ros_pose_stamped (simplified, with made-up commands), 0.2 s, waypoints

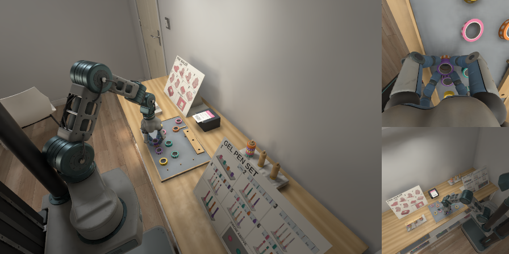R 348 385 44, 0 0 -100, 59 -81 0, 36, tips 0 -27 157, 27 0 157, 0 29 157, -29 0 157. Base. Camera 218 -404 757, 31 71 -64, 89 -44 -5
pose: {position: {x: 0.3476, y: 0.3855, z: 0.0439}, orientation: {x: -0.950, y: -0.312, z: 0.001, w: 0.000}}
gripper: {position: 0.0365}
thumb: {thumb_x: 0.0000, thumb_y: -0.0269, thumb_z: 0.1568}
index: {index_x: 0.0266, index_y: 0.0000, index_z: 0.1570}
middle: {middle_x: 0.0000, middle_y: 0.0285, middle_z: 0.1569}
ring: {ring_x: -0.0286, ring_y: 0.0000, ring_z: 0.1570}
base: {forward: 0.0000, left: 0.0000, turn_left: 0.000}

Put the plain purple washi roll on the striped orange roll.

pose: {position: {x: 0.3476, y: 0.3857, z: 0.0426}, orientation: {x: -0.950, y: -0.313, z: 0.000, w: 0.001}}
gripper: {position: 0.0358}
thumb: {thumb_x: 0.0000, thumb_y: -0.0279, thumb_z: 0.1568}
index: {index_x: 0.0276, index_y: 0.0000, index_z: 0.1570}
middle: {middle_x: 0.0000, middle_y: 0.0295, middle_z: 0.1569}
ring: {ring_x: -0.0296, ring_y: 0.0000, ring_z: 0.1570}
